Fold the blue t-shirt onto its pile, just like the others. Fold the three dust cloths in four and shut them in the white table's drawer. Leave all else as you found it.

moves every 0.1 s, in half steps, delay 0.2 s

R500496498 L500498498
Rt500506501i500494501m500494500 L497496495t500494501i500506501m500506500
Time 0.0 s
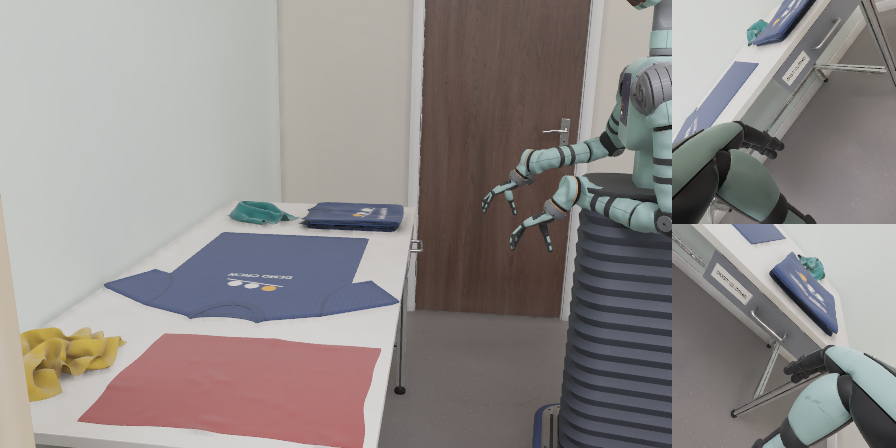C515 R640624772500600500405500533080t513490603i518589604m503590605e733566779 L640628679500600500594500467081t513510603i518411604m503411605e699589607

R500494498t500511501i500489501m500488500 L493492489t500489501i500511501m500512500e487502489
R500488498t500508501i500494501m500489500 L485488481t500492501i500506501m500511500e474502478
R500482500t500505500i500496500m500495500 L472484472t500495500i500504500m500505500e463502468
R500480500t500501500i500499500m500501500 L463478460t500499500i500501500m499500500e455500460
R500478498t500513501i500491501m500497500 L457474453t500487501i500509501m500503500e459498461
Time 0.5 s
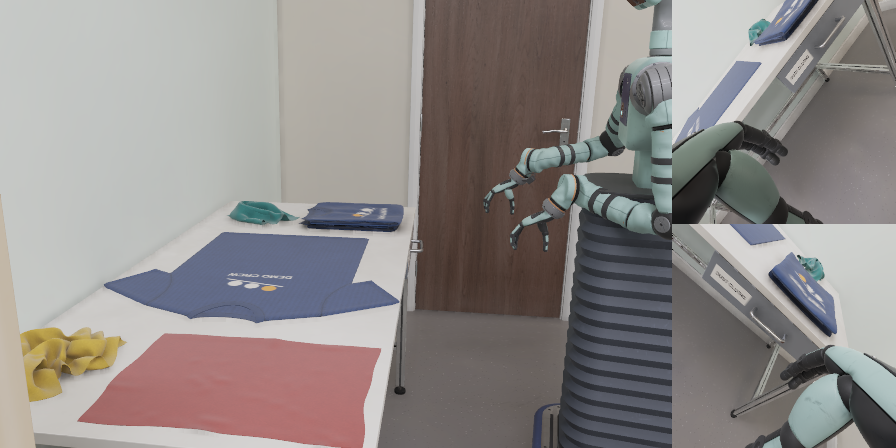C515 R640623772500600500405500533068t513499605i518580606m503579605e733566779 L637627676500600500594500467068t513501605i518420606m504422605e696590604

R500474500t500502500i500499500m500498500 L454472449t500498500i500501500m500502500e471496466
R502472500t500510500i500495500m500496500 L452470448t500490500i500505500m500504500e476494469
R502474500t501523497i500485499m500491499 L453470450t501477497i500514499m500509499e476494469
R500474500t500496499i500501499m500501500 L453472450t500504499i500499499m500499500
R500474502m500503500 L452472448
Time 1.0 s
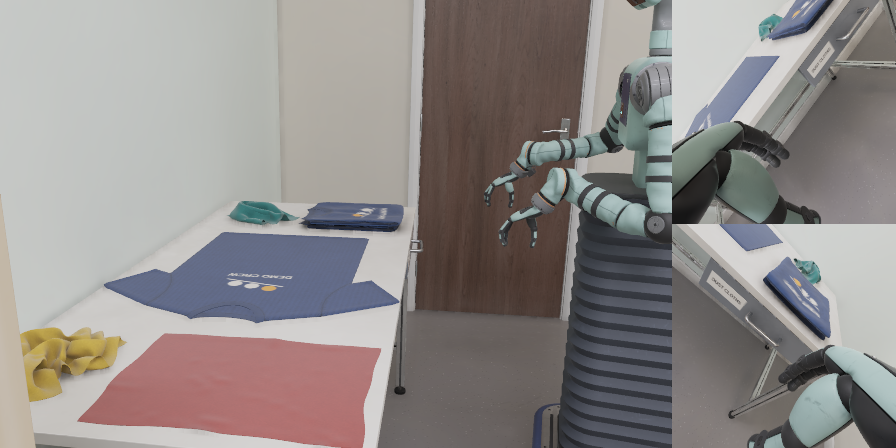C515 R640617773500600500405500533053t513508605i518574606m503576605e734563782 L625620663500600500594500467054t513492605i518426606m503425605e687589594

R500474502 L452470448
R500474500t500493500i500504500 L454470448i500496500
R500474500 L454472449
R500474500 L453472450e467482465
R500474502 L452470448
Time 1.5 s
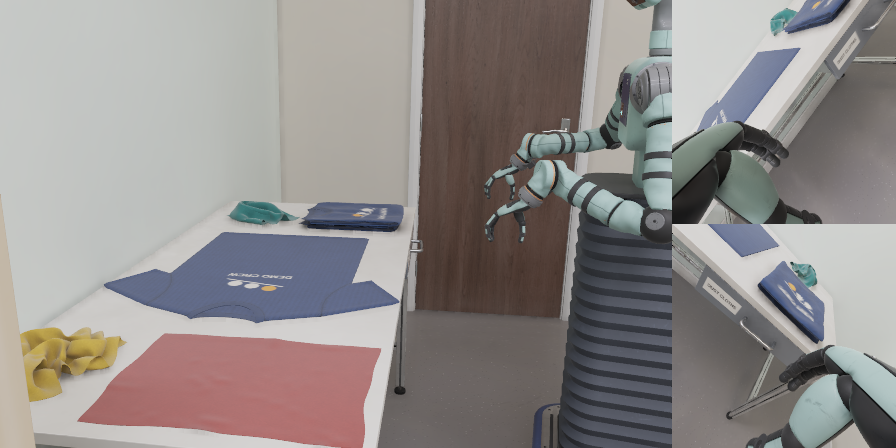C515 R640611773500600500405500533061t513502604i518576605m503577605e734561784 L612612648500600500594500467062t513497604i518423605m503423605e680586586

R500474502 L454470448
R502474500 L454472449
R502474500 L454472449
R500474500 L454470449
R500476502 L457472453
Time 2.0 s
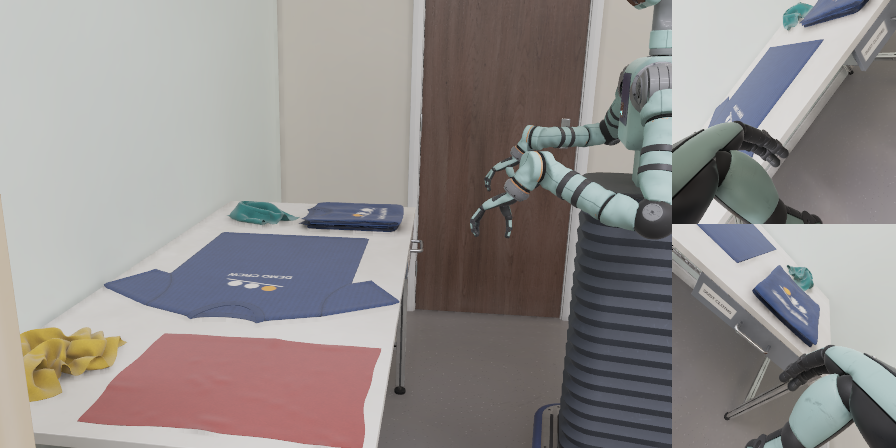C515 R640604774500600500405500533062t513502605i518577605m503577605e734557786 L598605634500600500594500467062t513498604i518423605m503423605e671581577

R502478501 L463476460
R502484500 L474482469
R502488500 L485488481
L493492489
hold
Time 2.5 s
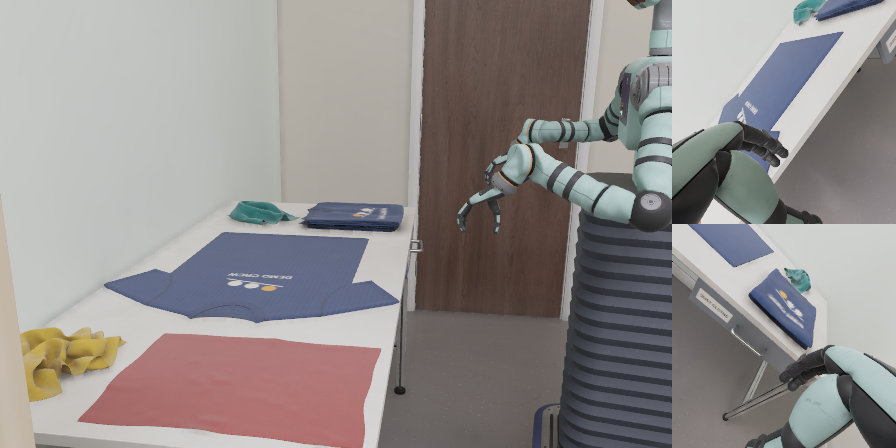C515 R640599774500600500405500533062t513502605i518577605m503577605e733555788 L588599624500600500594500467062t513498604i518423605m503423605e664575570

hold
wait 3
R501494498 L502496500
hold
hold
L502496500
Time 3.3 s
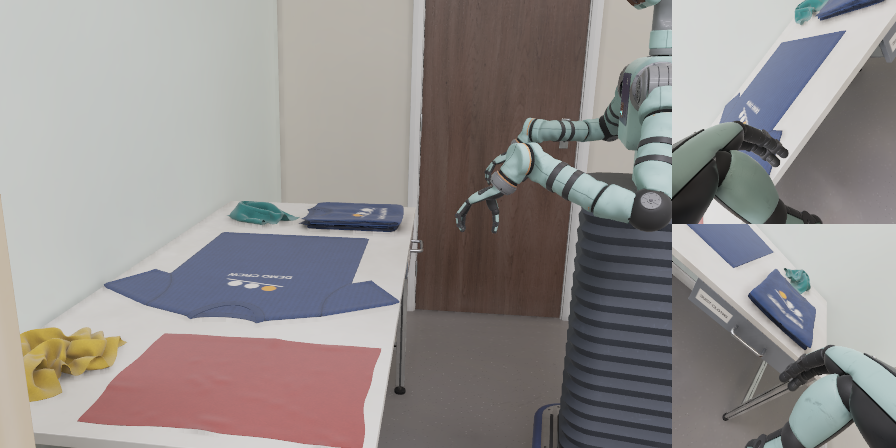C515 R640599774500600500405500533062t513502605i518577605m503577605e733554788 L588599623500600500594500467062t513498604i518423605m503423605e664575569

B502501501
B508505502
L500498498 B516510504
R493498498 B524514507
B531518509
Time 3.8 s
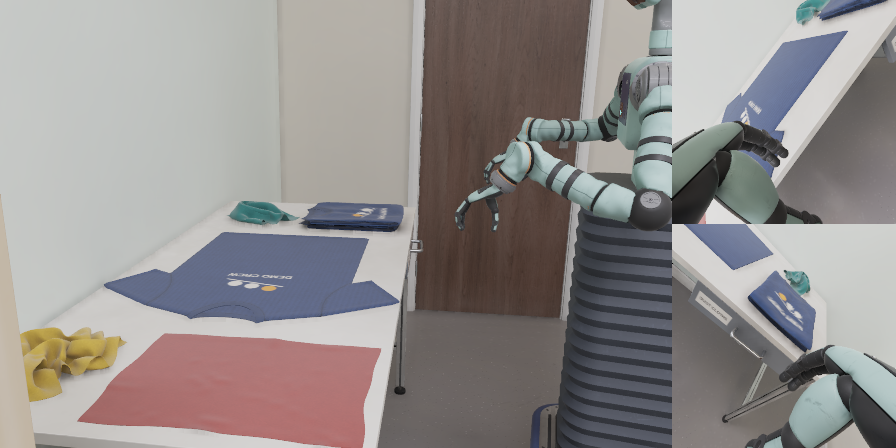C515 R638598773500600500405500532062t513502605i518577605m503577605e731554788 L586598622499600500595500468062t513498604i518423605m503423605e662575569

R491500498 B537522510
B543526512
B548529514
B552532515
B555534516
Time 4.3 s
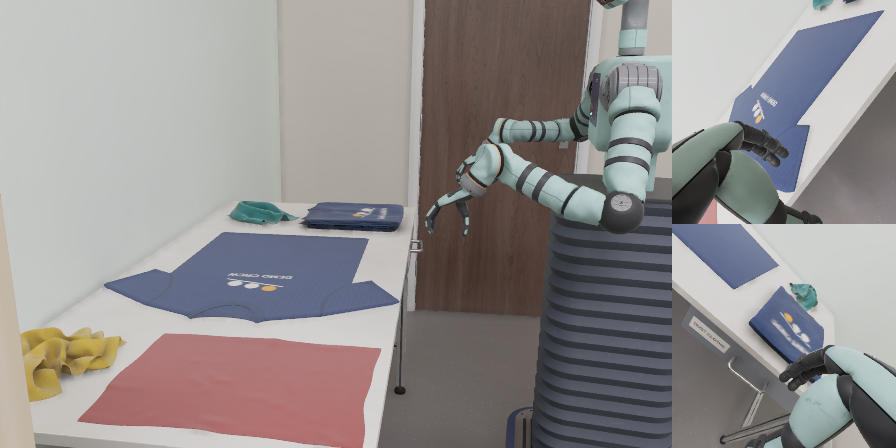C515 R610598765500600500404500528062t513502605i518577605m503577605e706554784 L565598612500600500596500472062t513498604i518423605m503423605e645575563

B557535516
B558535516
B557534516
B556534516
B554533515
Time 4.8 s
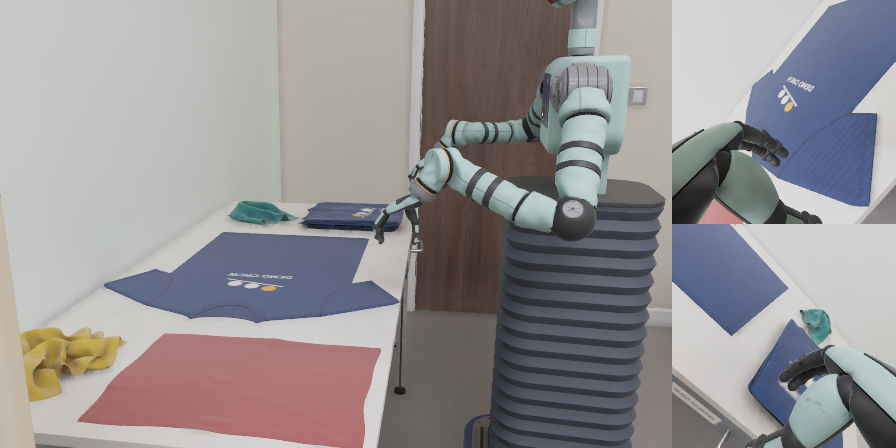C515 R568598751500600500403500522062t513502605i518577605m503577605e664554776 L532599595500600500597500477062t513498604i518423605m503423605e616575551

B549530514
B545527513
B540524512
B533520510
B526515507
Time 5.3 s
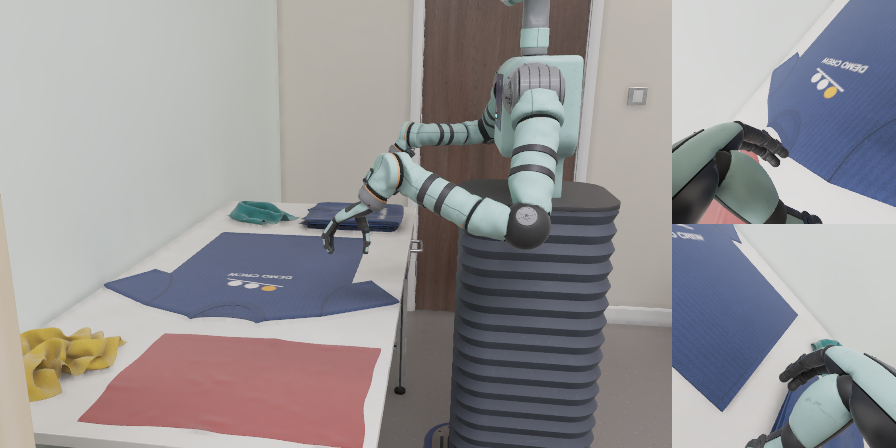C515 R532598735500600500401500517062t513502605i518577605m503577605e626554766 L504599578500600500599500483062t513498604i518423605m503423605e591575538

B519511505
B511507503
hold
hold
hold
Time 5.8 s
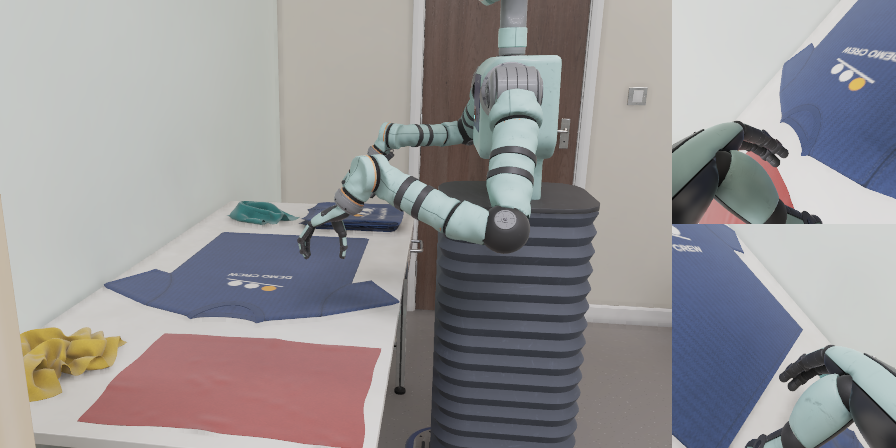C515 R518598729500600500401500515062t513502605i518577605m503577605e608554760 L494599571500600500599500485062t513498604i518423605m503423605e579574532

hold
hold
hold
hold
hold
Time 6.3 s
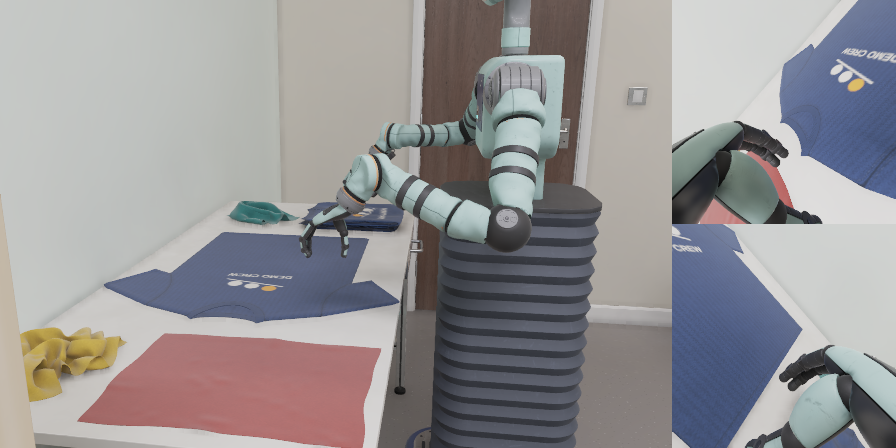C515 R519598729500600500401500515062t513502605i518577605m503577605e608554760 L494599571500600500599500485062t513498604i518423605m503423605e579575532

hold
R498502502 L498502504
R488510503 L489510509
R474520504 L475520514
R462530506 L463528520
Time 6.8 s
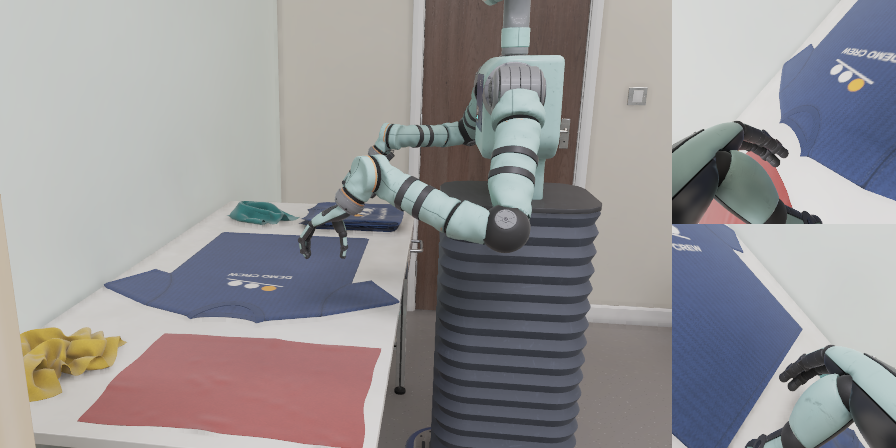C515 R518599730500600500401500515062t513502605i518577605m503577605e607554760 L494599572500600500599500485062t513498604i518423605m503423605e579575532

R457536511 L455536525
R455538511 L454540527
R452540509500502502500 L454540527500502502500
R454542509 L456540527
R460546508 L461546524
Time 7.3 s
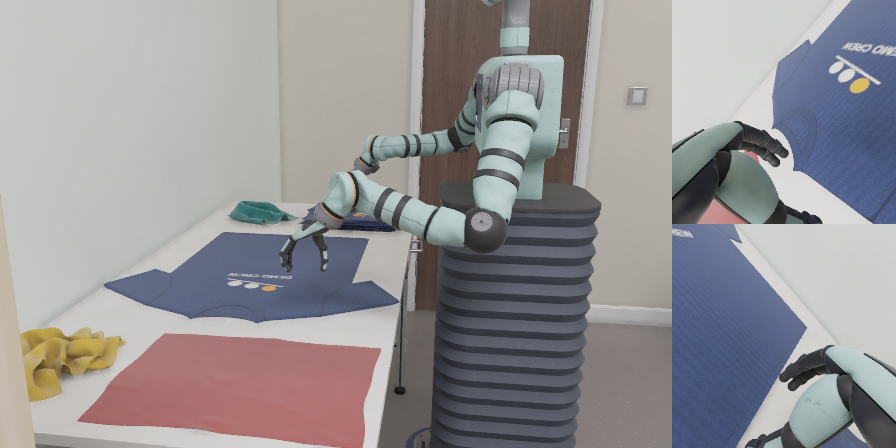C515 R506609732501600500401501515062t513502605i518577605m503577605e600560756 L482610578501600500599499485062t513498604i518423605m503423605e570577539

R468552506 L467552518
R482554503 L481554511
R494552500 L494552504
R500538500 L502538500
R504522500 L504522498
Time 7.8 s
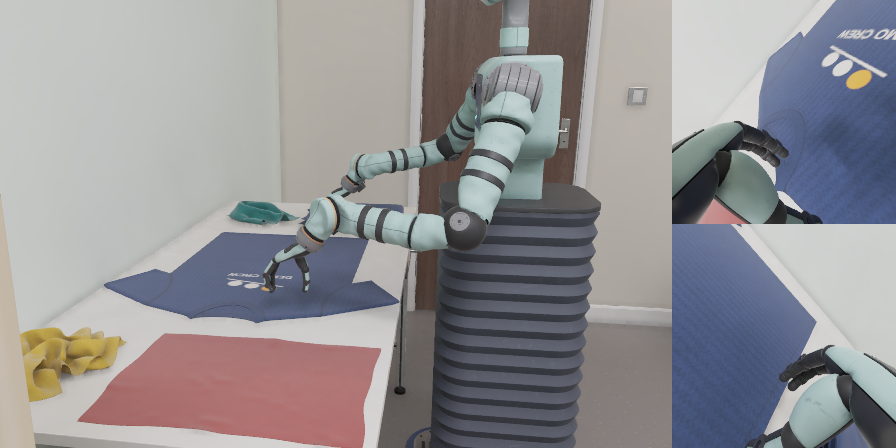C515 R497624734501600500401501516062t513502605i518577605m503577605e591565749 L473624583500600500599499484062t513498604i518423605m503423605e563579547

R504508500 L502510500
hold
hold
hold
hold
R502500500 L502498500
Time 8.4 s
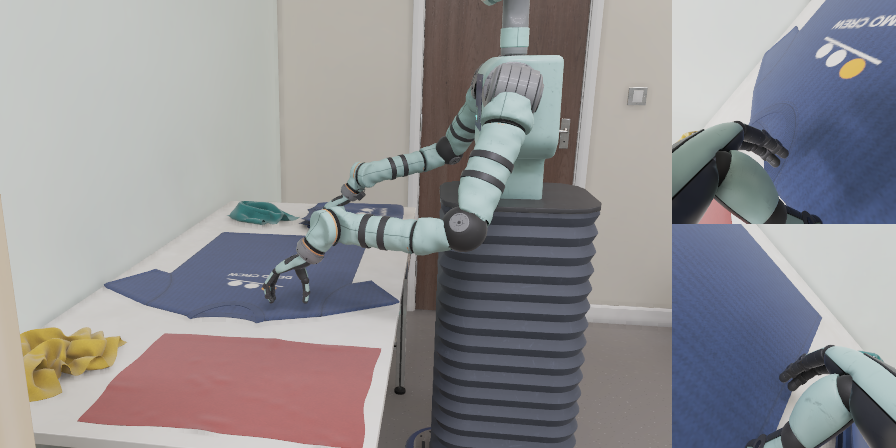C515 R497629734500600500401500516062t513502605i518577605m503577605e591567746 L473629583500600500599500484062t513498604i518423605m503423605e563579549

R502504500 L502502500
R500506498 L502506498
R500508498 L502510498
R502512500 L502512500
R502514500 L502512500
R502512500 L502512500
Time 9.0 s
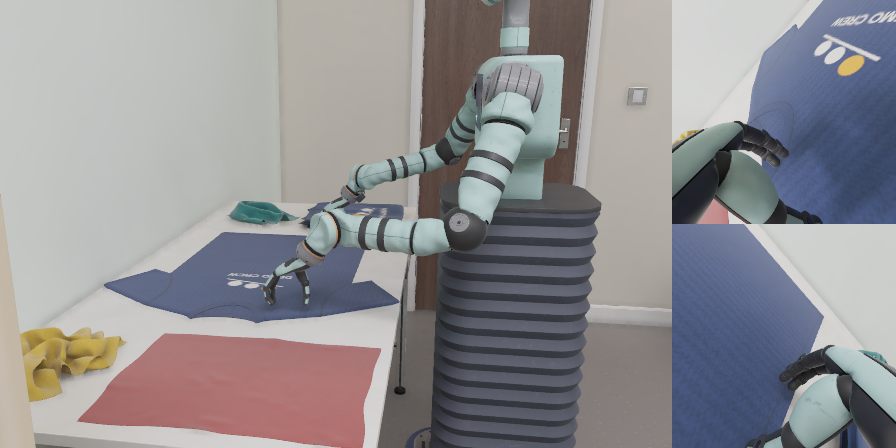C515 R497631734500600500401500516062t513502605i518577605m503577605e590568746 L473631583500600500599500484062t513498604i518423605m503423605e563579549

R502510500 L502512500
R502506498 L502508498
R502502498 L502502498
R502500500 L502500500
hold
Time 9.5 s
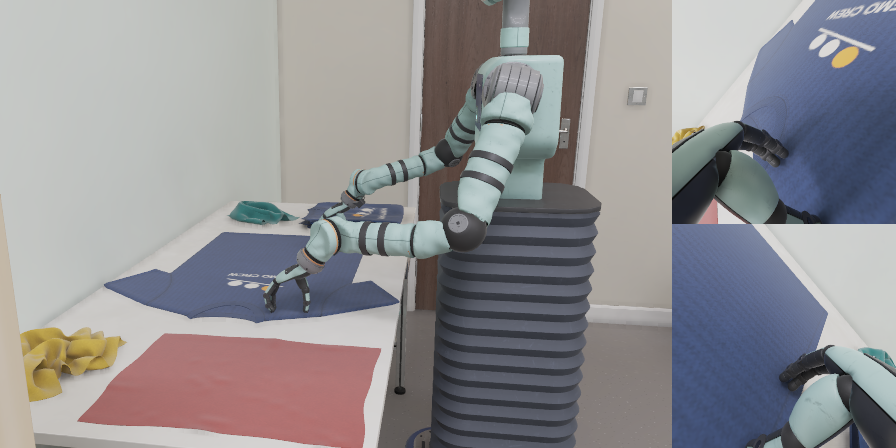C515 R497635734500600500401500516062t513502605i518577605m503577605e590569744 L473635583500600500599500484062t513498604i518423605m503423605e563580550

hold
hold
R502500500 L500498498
L500500498
R502502498 L502502500
L502502500
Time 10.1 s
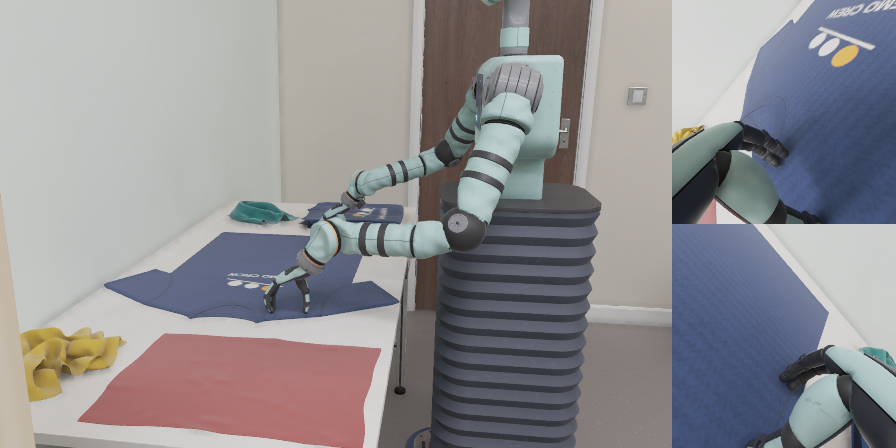C515 R497636734500600500401500516062t513502605i518577605m503577605e590569744 L473636583500600500599500484062t513498604i518423605m503423605e563580550

R502500500
L502500500
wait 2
Rt500505500i500495500m500495500 Lt500493500i500505500m500505500
hold
Rm500495500 Lt500493500i500505500m500505500
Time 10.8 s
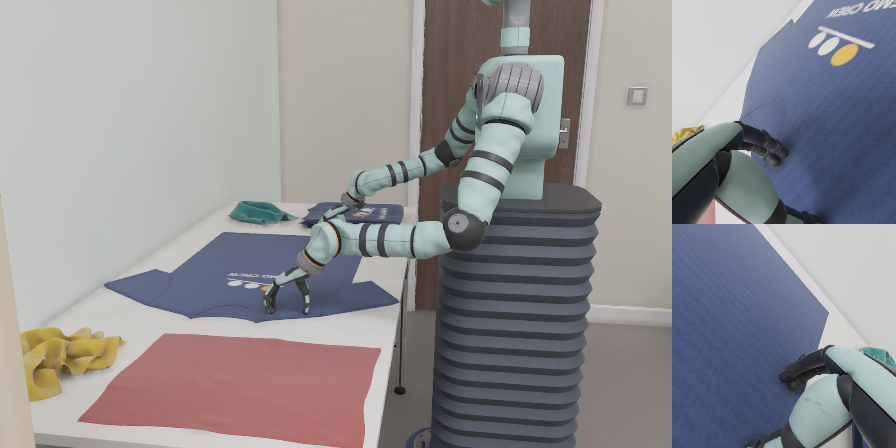C515 R497636734500600500401500516062t513502605i518577605m503577605e590570744 L473636583499600500599500484062t513498604i518423605m503423605e563580551

Rt500505500i500495500m500495500 Lt500494500i500505500m500505500
Rt500505500i500495500m500495500 Lt500495500i500505500m500505500
Ri500495500m500495500 Lt500495500i500505500m500505500
Rt500505500i500495500m500495500 Lt500496500i500505500m500505500
Rt500505500i500495500m500495500 Lt500496500i500505500m500505500
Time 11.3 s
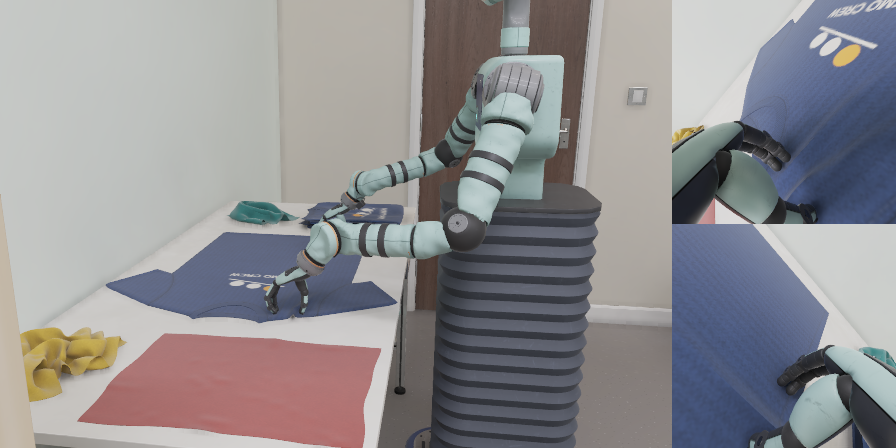C515 R497636734500600500401500516049t513507604i518570605m504569605e590570744 L473636583500600500599500484046t513489604i518430605m503430605e563580551

Rt500505500i500495500m500495500 Li500505500m500505500
Rt500505500i500495500m500496500 Lt500496500i500505500m500505500
Ri500495500m500496500 Li500505500m500504500
Rt500504500i500495500m500496500 Lt499497500i500505500m500505500
Rt500505500i500495500m500496500 Lt499496500i500505500m500504500
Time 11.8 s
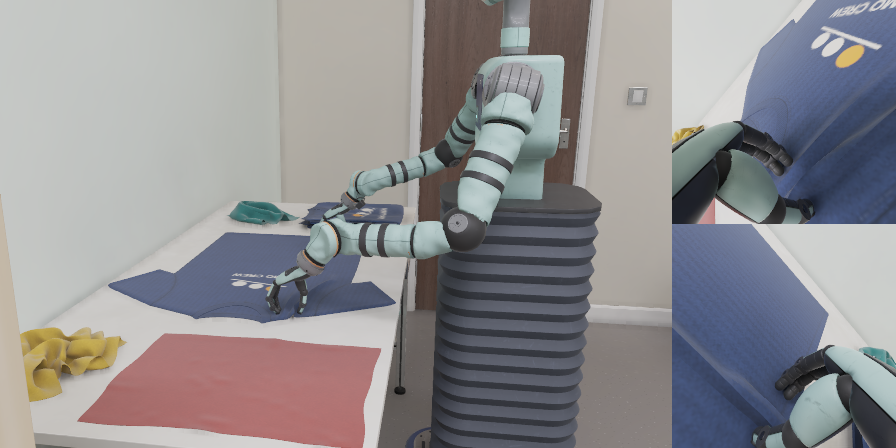C515 R497636734500600500401500516038t513512605i518564605m504563605e589570744 L473636583500600500599500484036t513484604i518436605m503437605e563580551

Ri500495500m500496500 Li500505500m500505500
Rt500505500i500494500m500496500 Lt500496500i500505500m500505500
Rt500505500i500494500m500496500 Lt500496500i500506500m500505500
Rt500505500i500494500m500496501 Lt500496500i500506500m500505500
Rt500505500i500494500m500496501 Lt500496500i500506500m500505500
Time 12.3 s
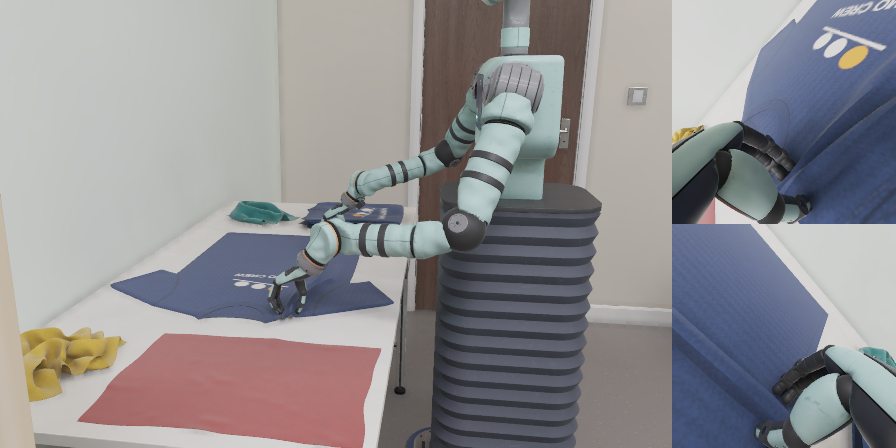C515 R497636734500600500401500516027t513517605i518557606m504557605e589570744 L473636583500600500599500484025t513481604i518443606m503443605e563580551

Rt500506500i500493500m500495500 Lt499496500i500506500m500505500
Rt500506500i500493500m500494500 Lt499496500i500506500m500505500
Rt499506500i500492500m500495500 Lt499495500i500507500m500505500
Rt499506500i500492499m500495500 Lt500495500i500507499m500505500
Rt499506500i500491498m500494500 Lt500494500i500508499m500505500
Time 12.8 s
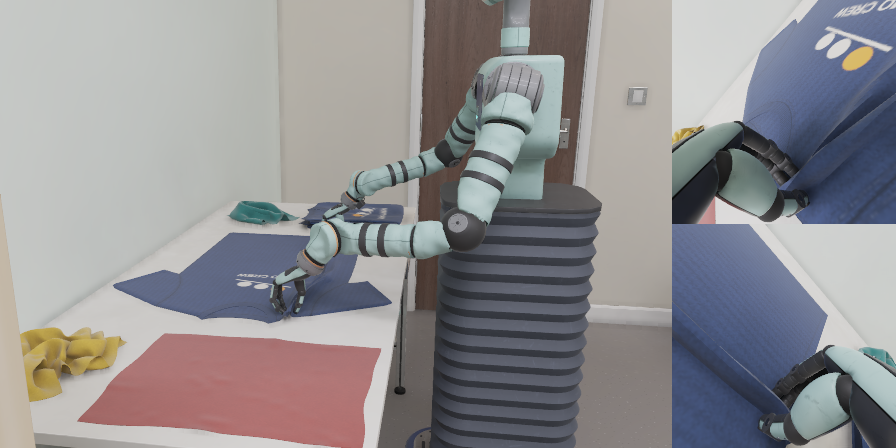C515 R497636734500600500401500516012t513524605i518549606m504549605e589570744 L473636583500600500599500484013t513476605i518451606m503451605e563580551

Rt500507500i500493498m500495500 Lt500493500i500507499m500506500
Rt500508499m500494499 Lt500497499i500507498m500506499
Rt500503499m500494500 Lm500507499
Rt500507498m500499499 Lt500493498i499503499m500502499
Rt501522492i497486494m500495497 Lt501477493i498511496m501505497
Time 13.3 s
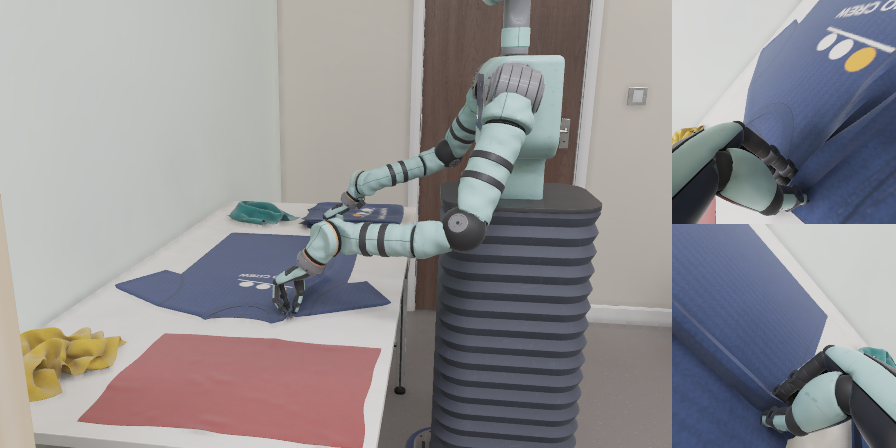C515 R497636734500600500401500516001t513528606i519542606m504542606e589570744 L473636583500600500599500484005t513475606i519457606m503456606e563580551

Rt504536482i496477487m501491493 Lt504463483i497520489m501510493
Rt506544472i494472481m501487491 Lt506456474i496527483m501514491
Rt506543473i494472482m502488492
R502502500
Lm500515491
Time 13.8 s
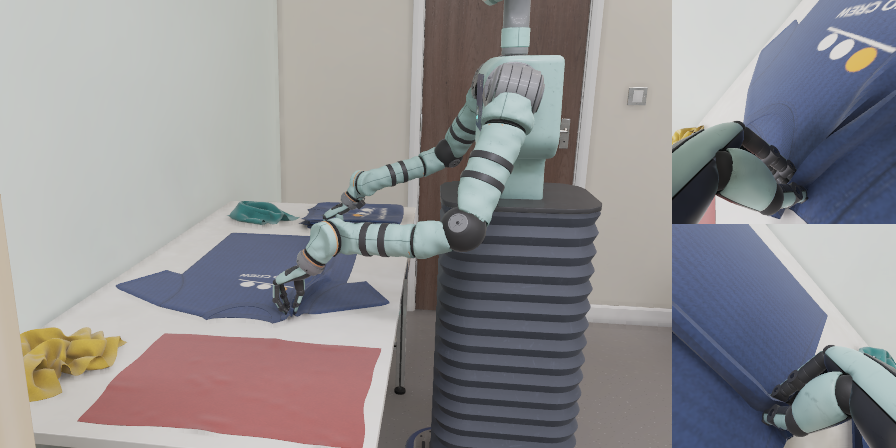C515 R497636734500600500401500516000t513530605i518541605m503540604e589570744 L473636583500600500599500484002t514472605i518458605m504457605e563580551

Li496528483
hold
Li496528482
Lt506457473i496528482
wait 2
R502498500 L502498498
R500492500 L502492498
R498482500 L500484498
R498470500 L498472498
R500458500 L498458500
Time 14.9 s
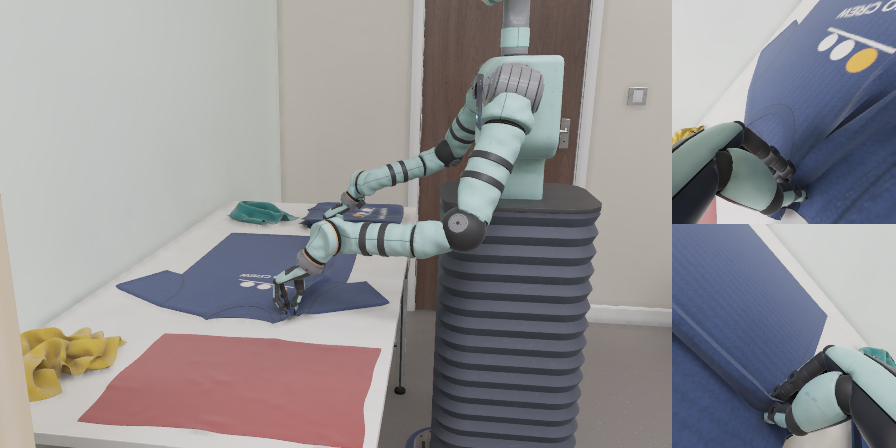C515 R497636734500600500401500516000t513531605i519541605m503540604e590569744 L473635583500600500599500484002t514472605i518458606m504457606e563580550

R498450502 L498450500
R494444502 L494444500
R492442502 L492442500
R490440503 L490442499
R488440501 L488440501
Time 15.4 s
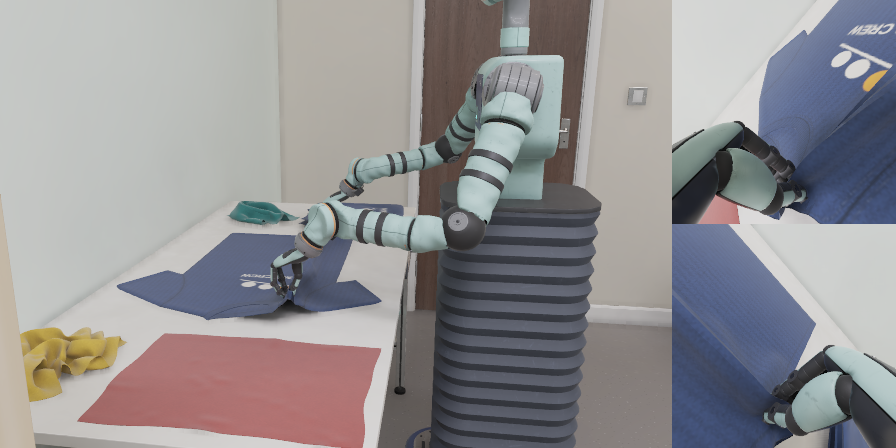C515 R496624734500600500401500516000t513531605i519541605m503540604e590566748 L472624583500600500599500484002t514472605i518458606m504457606e562579549

R488440501 L488440501
R490440503 L488440501
R488440503 L488440501
R488440501 L488442501
R488440503 L488440501
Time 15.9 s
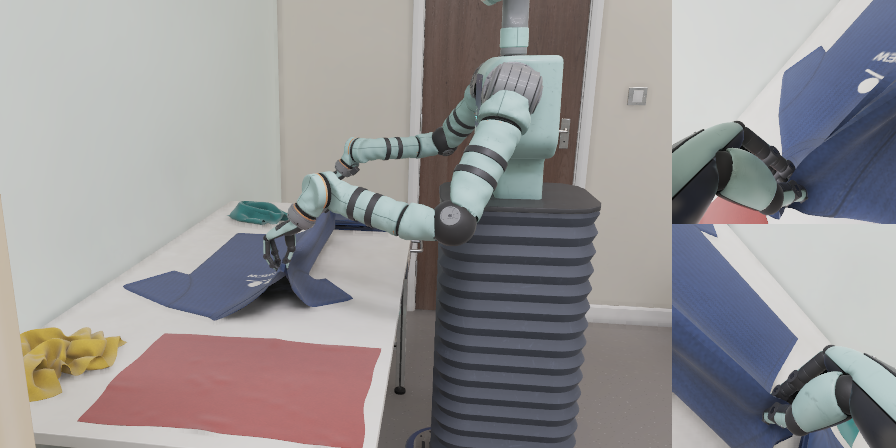C515 R492608735500600500401500516000t513531605i519541605m503540604e587560752 L468608584500600500599500484002t514472605i518458606m504457606e557576548

R488440503 L488440501
R488440503 L488440501
R488440503 L488440503
R488440501 L488442503
R488440501 L488442501
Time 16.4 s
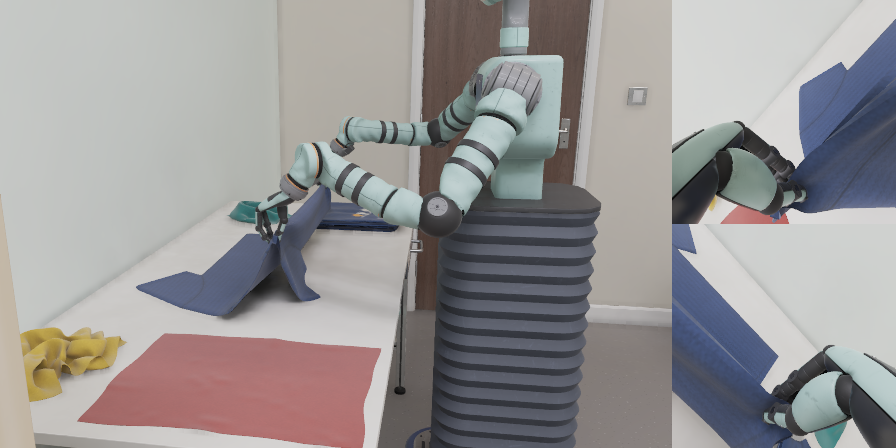C515 R488593736500600500401500516000t513531605i519541605m503540604e582554755 L464592584500600500599500484002t514472605i518458606m504457606e550571548

R490444503 L488444499
R490450503 L490448501
R492458502 L494458500
R494466500 L496466500
R498476500 L496476500
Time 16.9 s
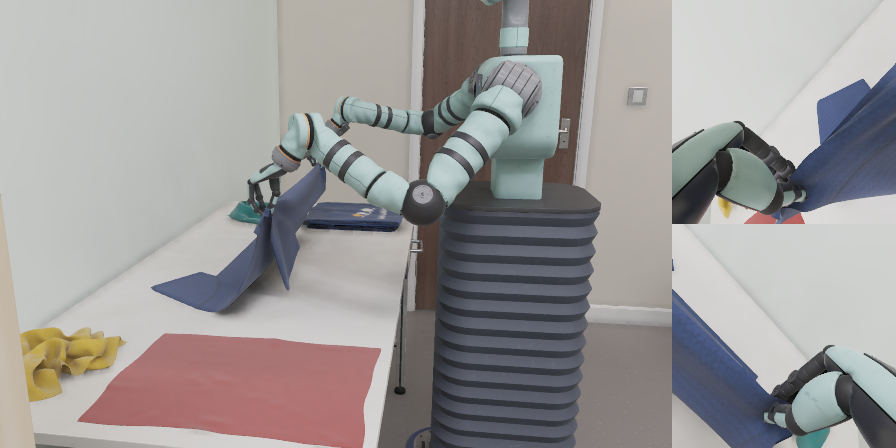C515 R485578736500600500401500516000t513531605i519541605m503540604e577547756 L460578585500600500599500484002t514472605i518458606m504457606e542565549

R500484500 L498486498
R502490500 L502490498
hold
hold
hold
